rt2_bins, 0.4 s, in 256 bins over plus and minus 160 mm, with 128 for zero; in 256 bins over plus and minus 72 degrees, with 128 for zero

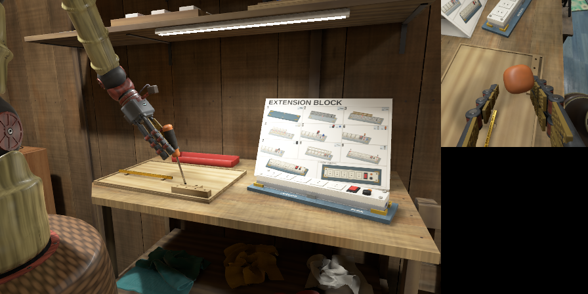R 530 176 934, 31 -54 -79, -87 -49 -1, 56. Base. Camera -48 -530 1130, 74 64 -21, 65 -76 -2

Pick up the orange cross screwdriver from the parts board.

0 129 126 125 151 140 129 147 128 128 128
